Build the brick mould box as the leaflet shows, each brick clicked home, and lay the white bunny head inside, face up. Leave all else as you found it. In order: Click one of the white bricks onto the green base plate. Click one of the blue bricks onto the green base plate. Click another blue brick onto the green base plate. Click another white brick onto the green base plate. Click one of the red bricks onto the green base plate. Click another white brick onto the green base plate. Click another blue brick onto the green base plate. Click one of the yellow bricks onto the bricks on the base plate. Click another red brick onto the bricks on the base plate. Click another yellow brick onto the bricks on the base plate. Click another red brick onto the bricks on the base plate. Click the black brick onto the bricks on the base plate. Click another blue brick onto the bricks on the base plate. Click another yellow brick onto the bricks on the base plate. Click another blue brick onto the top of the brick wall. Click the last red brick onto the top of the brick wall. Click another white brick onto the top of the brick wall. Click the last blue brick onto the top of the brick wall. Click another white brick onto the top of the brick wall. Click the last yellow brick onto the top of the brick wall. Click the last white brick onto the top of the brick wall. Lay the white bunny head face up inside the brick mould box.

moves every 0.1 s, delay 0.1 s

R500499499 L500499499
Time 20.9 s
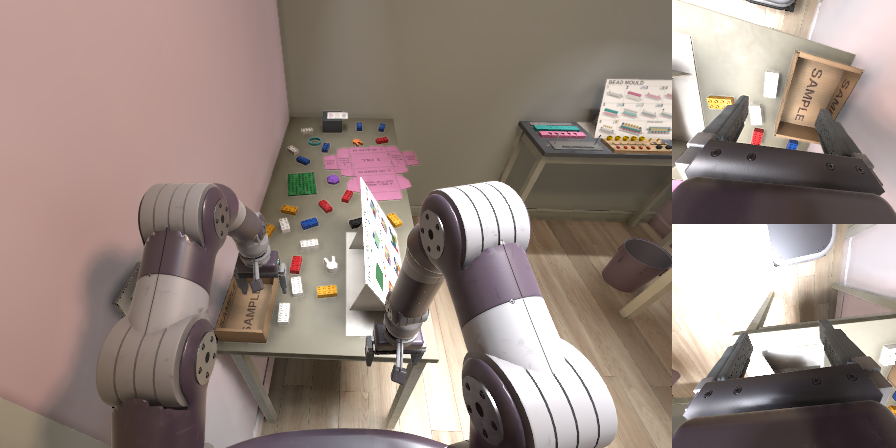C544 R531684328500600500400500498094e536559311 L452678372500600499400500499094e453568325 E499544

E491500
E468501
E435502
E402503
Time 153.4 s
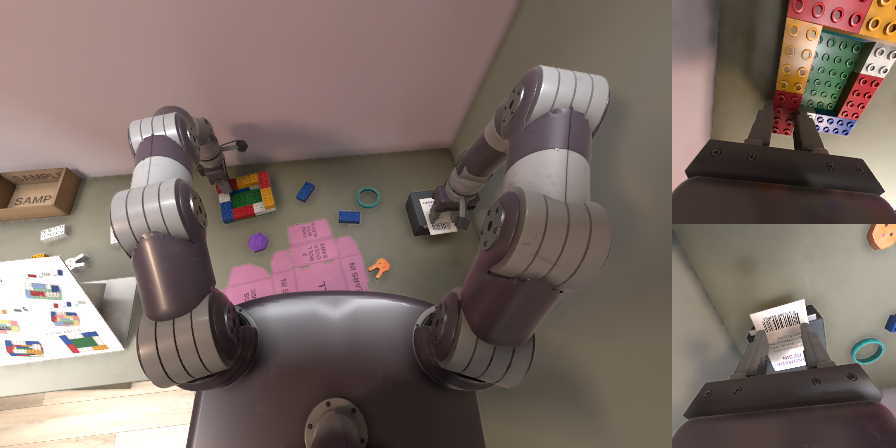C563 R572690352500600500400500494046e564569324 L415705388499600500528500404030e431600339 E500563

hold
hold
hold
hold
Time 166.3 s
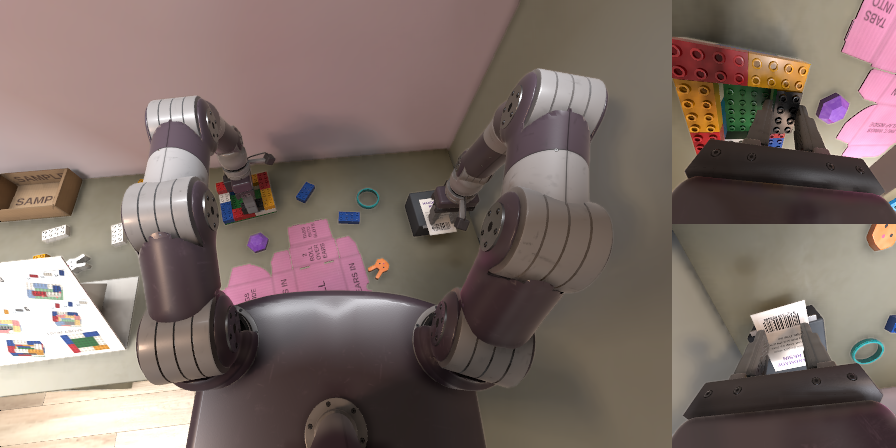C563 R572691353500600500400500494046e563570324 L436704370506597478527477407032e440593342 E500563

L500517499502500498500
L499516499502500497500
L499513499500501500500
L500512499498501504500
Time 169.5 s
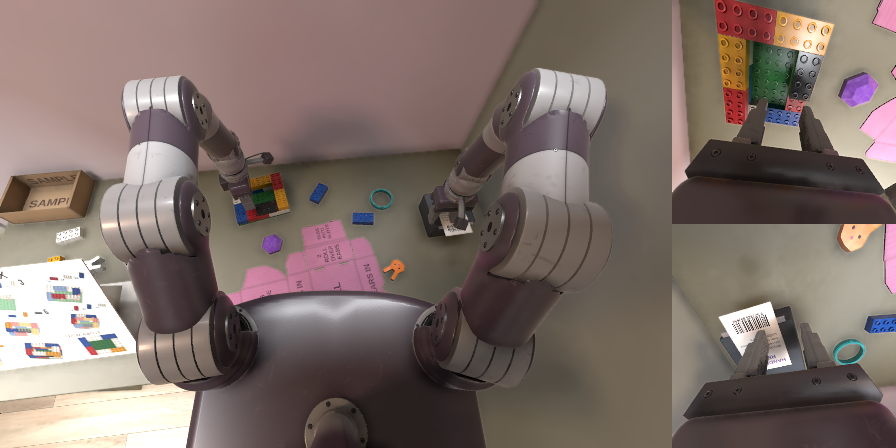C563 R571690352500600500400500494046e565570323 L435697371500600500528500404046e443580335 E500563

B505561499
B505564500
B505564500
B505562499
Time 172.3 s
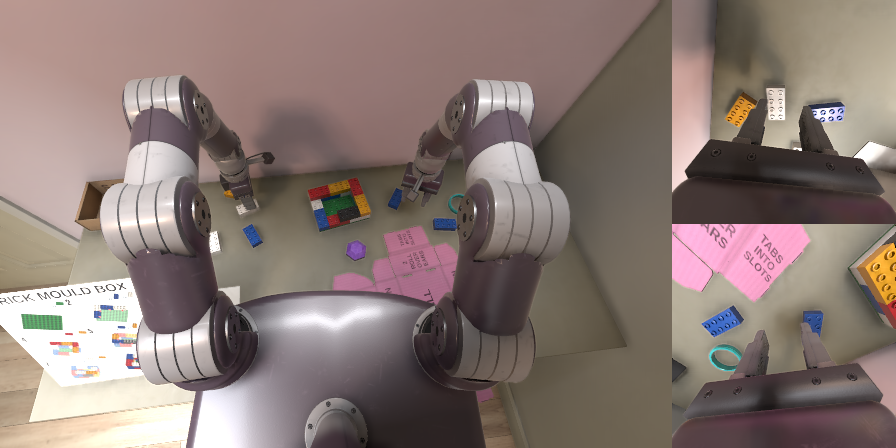C563 R555697373501600499406501535046e553580333 L436697371500600500528500404046e442579335 E500563

R482510521501512501500
R488510514501508500500
R494508507
R498505501
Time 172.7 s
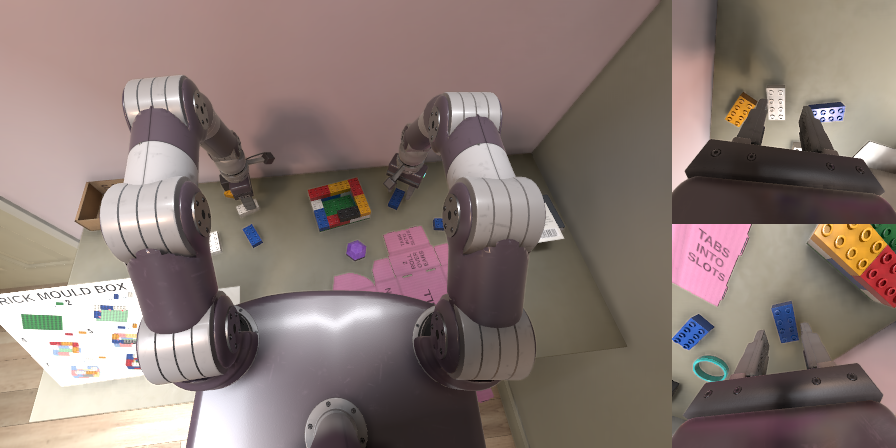C563 R547701381501600500413501550046e548588338 L437697371500600500528500404046e442579335 E500563

hold
hold
R501499500500501500500
hold
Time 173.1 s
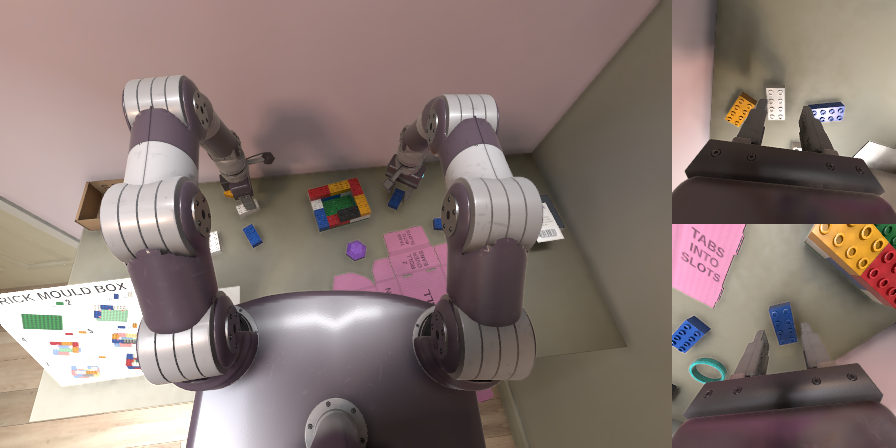C563 R547702381500600500413500550046e547590338 L436697371500600500528500404046e442579335 E500563

hold
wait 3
R501499498
hold
hold
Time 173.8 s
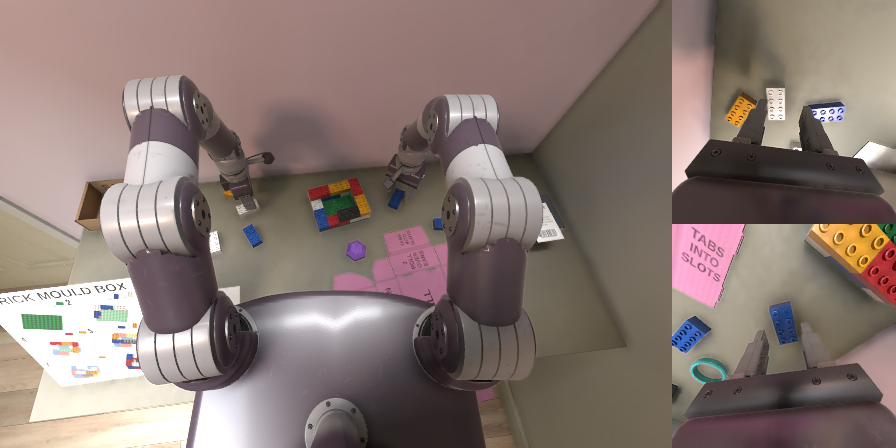C563 R548702381500600500414500551046e548590338 L436697371500600500528500404046e442579335 E500563

hold
R500502499500498501500
R500506499501497501500
R500510498501497500500
R500512498500497500500
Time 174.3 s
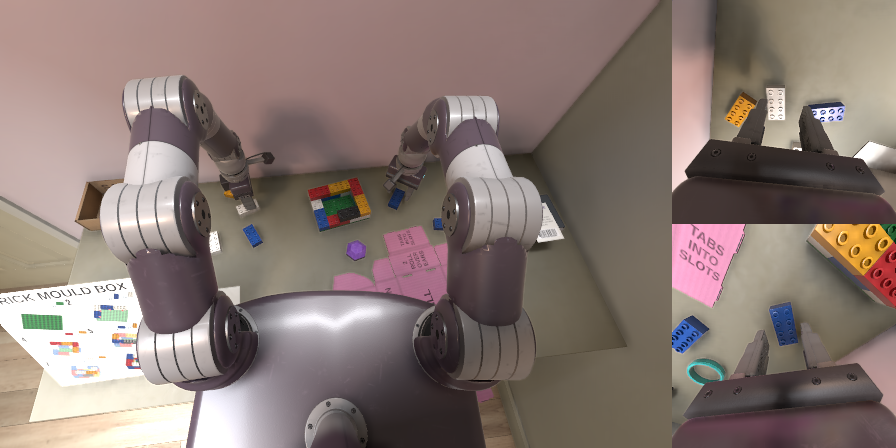C563 R548704381500600501412499548046e548592339 L436697371500600500528500404046e442579335 E500563

R500513498
R500512499500499500500
R500509499
R500505499
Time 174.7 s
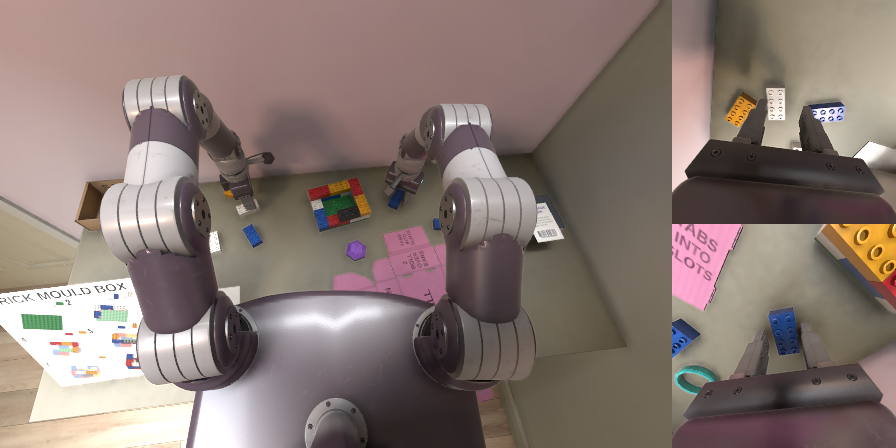C563 R547710381500600500411500546046e548597340 L436697371500600500528500404046e442579335 E500563

hold
hold
R500499499500500500460
R500499499500500500460
R500499499500500500460
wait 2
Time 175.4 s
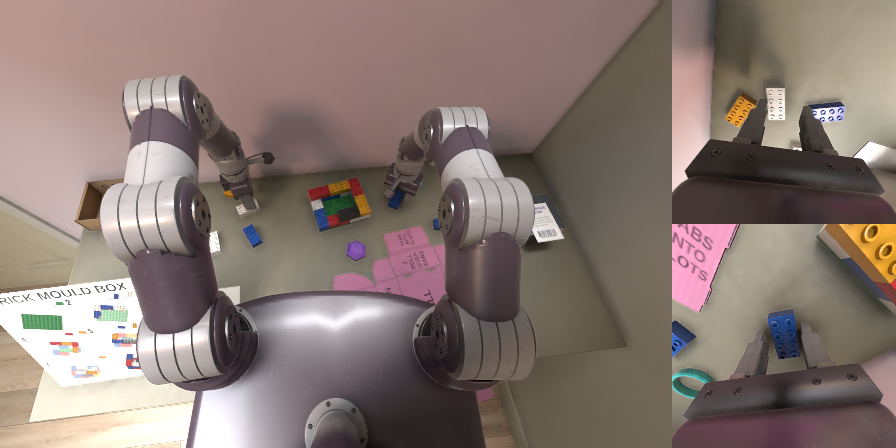C563 R547711381500600500411500546046e548597340 L436697371500600500528500404046e442579335 E500563

hold
R500499499501500500460
R500499499500500500490
R500499499500500500490
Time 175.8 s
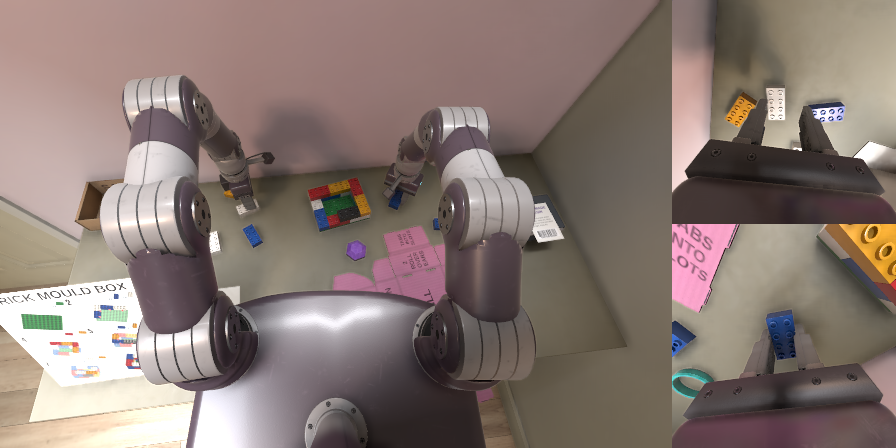C563 R547711381500600500411500546030e548597340 L436697371500600500528500404046e442579335 E500563

R500499500500500500490
hold
hold
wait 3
R500489499 L498499498500499500500
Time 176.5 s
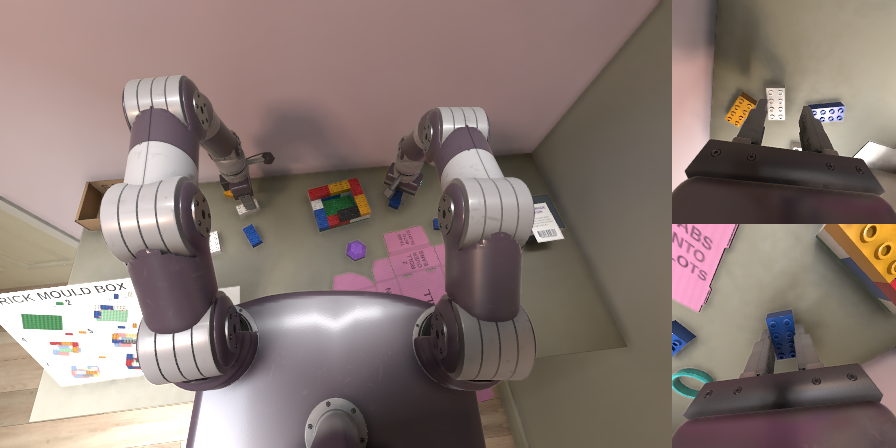C563 R547711381500600500411500546030e548597340 L436697371500600500528500404046e442579335 E500563

R499477498 L495499495500497500500
R495466496500503500500 L488499489500492500500
R488463493500506500500 L480500484500488500500
R475470488500510500500 L474500480500485500500
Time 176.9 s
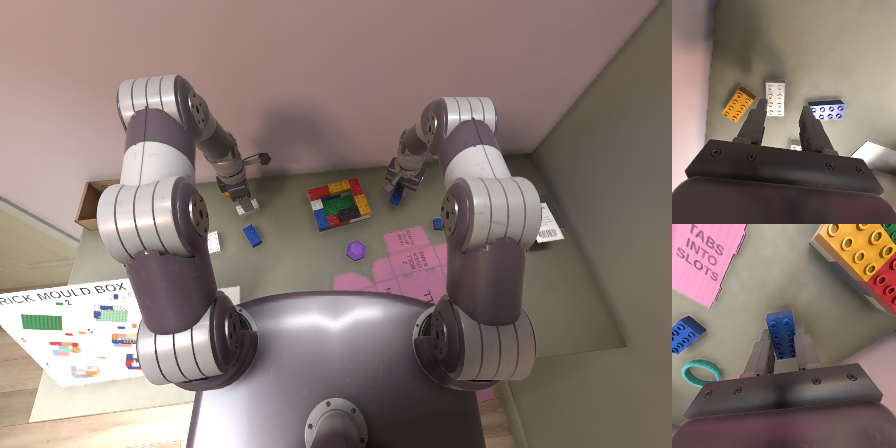C563 R546700380500600501413499548030e546585336 L432697368500600500536500407046e438578333 E500563

R464482484499515500500 L471500479500482500500
R458492482499518500500 L469500478500481500500
R456498481499519501500 L469500477500482501500
R455499480500519501500 L470500477500482501500
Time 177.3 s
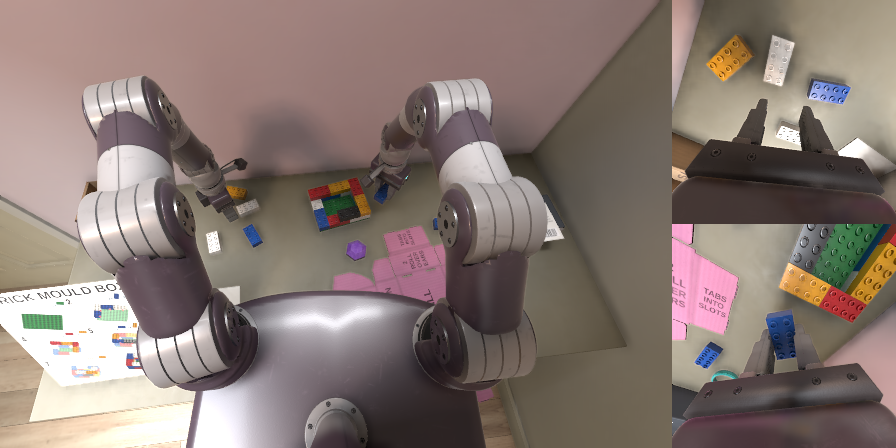C563 R532694375500600500424500565030e538580334 L422697360501600500557500418046e432577330 E500563

R455499480500519500500 L471500477500482501500
R455499480500519500500 L471499477500482500500
R456500480500519501500 L470499478500482500500
R458502481500519501500 L470500478499481501500
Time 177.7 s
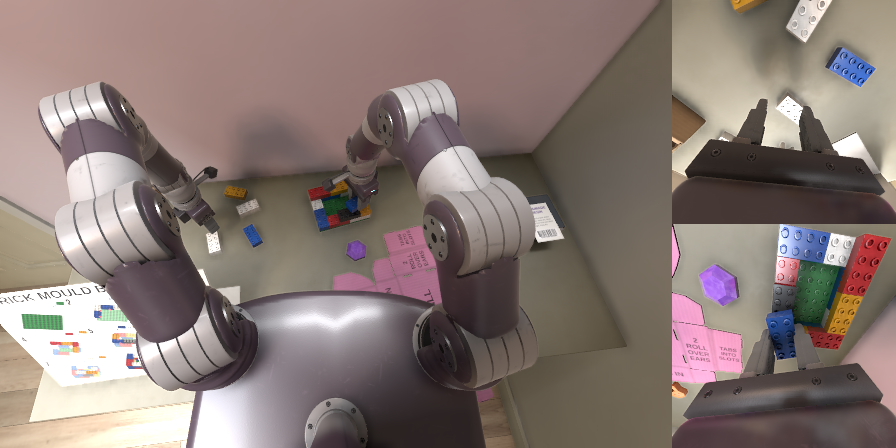C563 R513693367501600500445500584030e525578329 L408698351501600501577500436046e422576325 E500563

R461503483500518501500 L471500477499481501500
R471505487500513501500 L471500477500482500500
R482507491500508501500 L471499478500482500500
R492506496 L471499478499482501500
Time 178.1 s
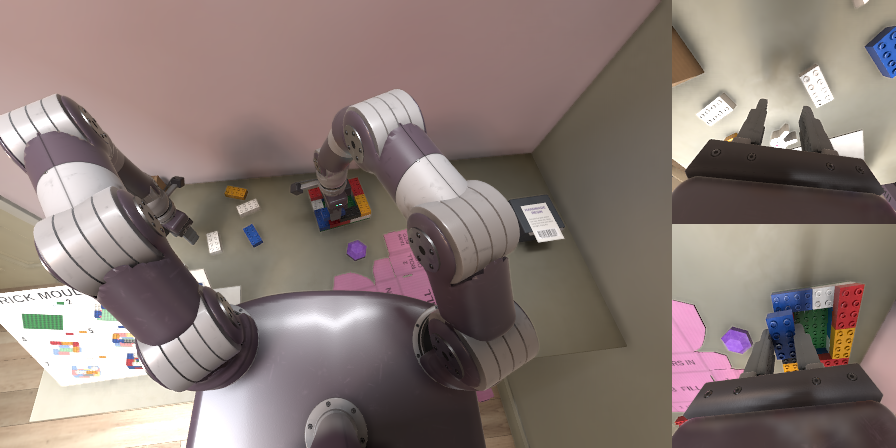C563 R496695360500600500468500595030e515580326 L395698341501600501592500461046e413576319 E500563

R499504498 L470499477499482501500
L470500477500482501500
R501500499 L470499478500481501500
L471499478500481501500
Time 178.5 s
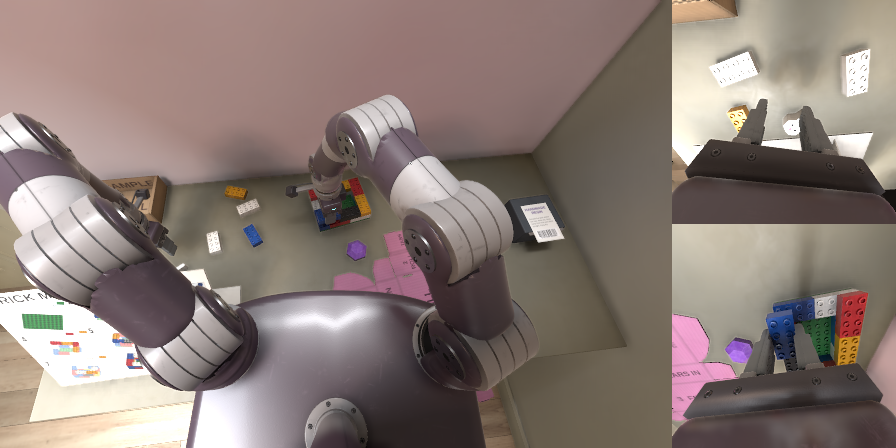C563 R494697359500600500471500596030e514581326 L380698330500600500600500491046e402577310 E500563

L471500478500482500500
L472502479500483500500
L475503481500485501500
L483505486499489501500
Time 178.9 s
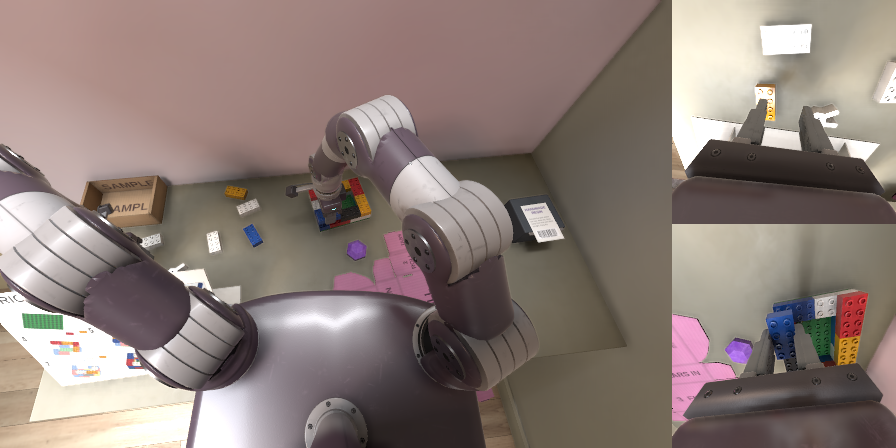C563 R494697359500600500471500596030e514581326 L369699322501600501599499515046e396579305 E500563

L490505491499493501500
L496504496
L500503499
hold
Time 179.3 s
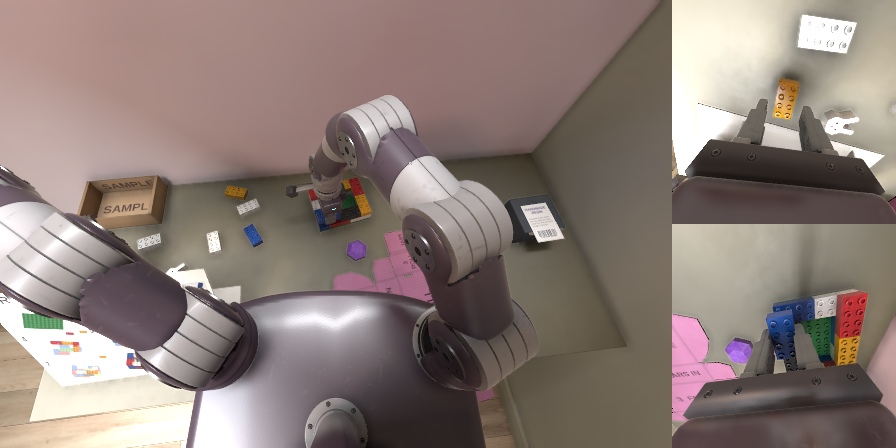C563 R494697359500600500471500596030e514581326 L363702318500600500596500527046e393582302 E500563

hold
L501499499
hold
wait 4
R500502501 L501502499
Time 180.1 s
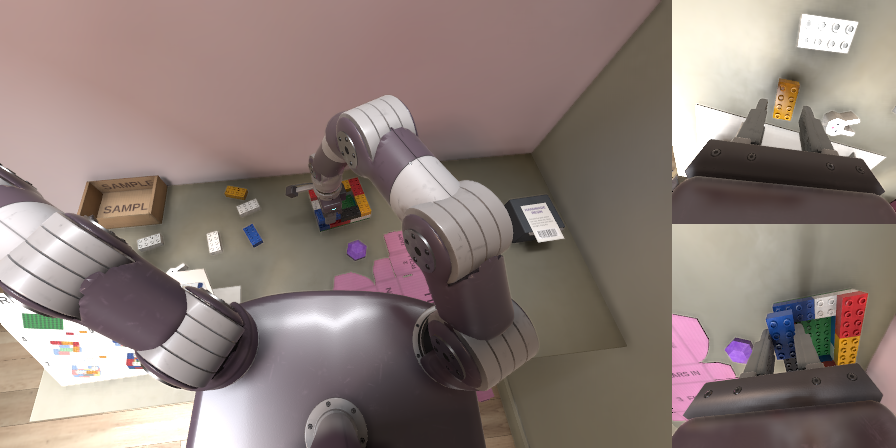C563 R494697359500600500471500596030e514581326 L364702318500600500596500527046e393583302 E500563

R499504502 L502506499
R499507501 L502510499
R500509499 L501513499
R501508499 L501515499
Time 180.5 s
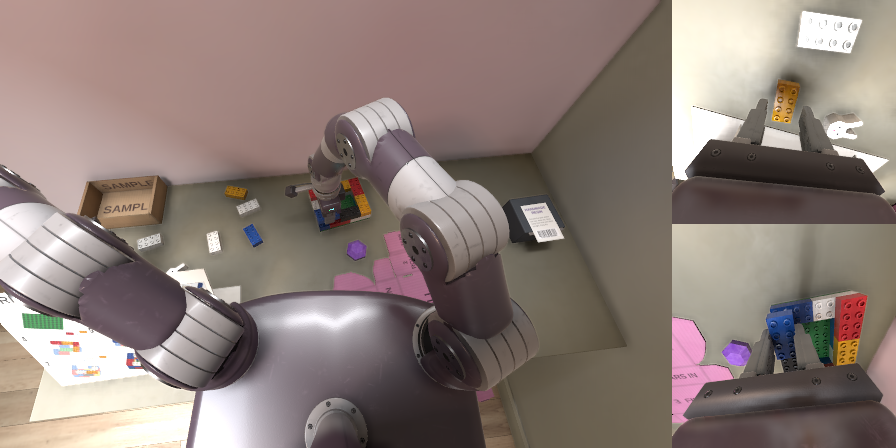C563 R494699360500600500471500596030e513584327 L364705318500600500596500527046e392585303 E500563

R502507499 L501514499501500500500
R502505500 L501509499
R502503500 L501505499
R502502499
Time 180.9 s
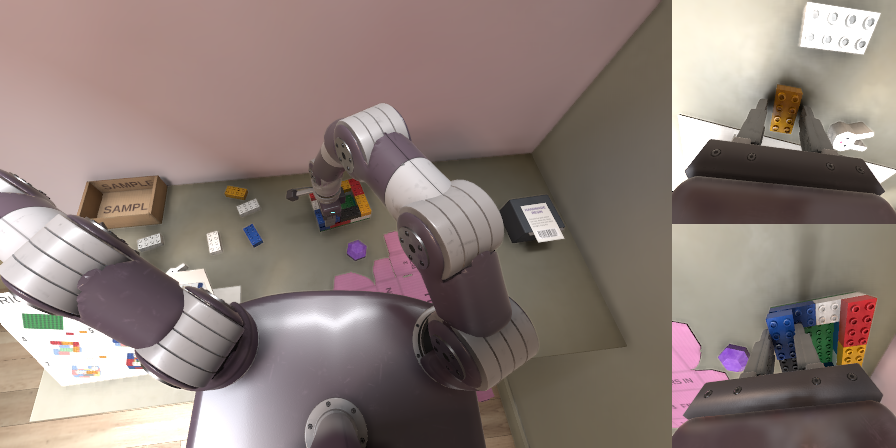C563 R494703360500600500471500596030e513586327 L364711318500600500596500527046e391590303 E500563

R501502498 L501499499500500500460
R501504499 L501498499500500500460
R501506499 L501499499500500500460
R501510499 L501499500500500500490
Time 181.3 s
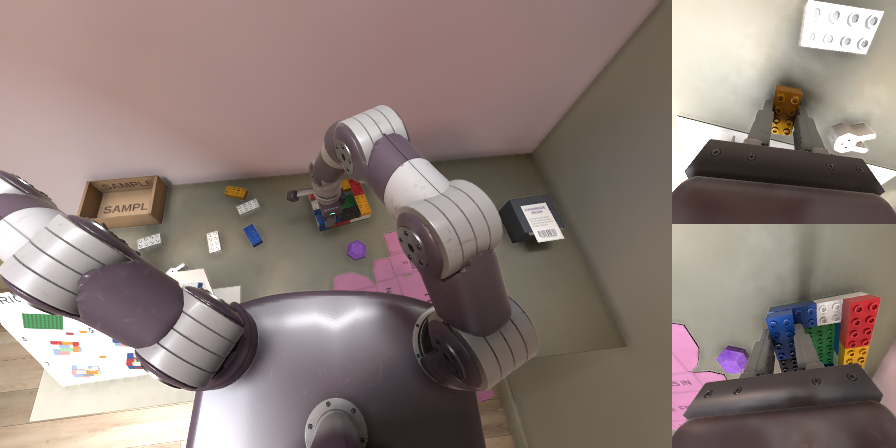C563 R494704360500600500471500596030e513587328 L364712318500600500596500527030e390591303 E500563

R501515499 L501499501500500500490
R501514499500500498500 L501499501500500500490
R501513499501500496500
R501513499499500500500 L500500501
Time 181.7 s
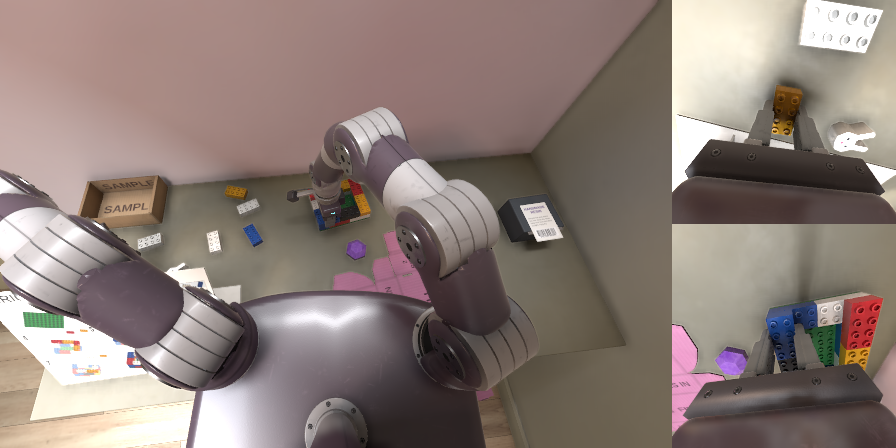C563 R493705361500600501471499596031e512589329 L364712319500600500596500527030e390591305 E500563

R502512499498500504500
R502506499499500503500
R501501499500500500500
R501500499
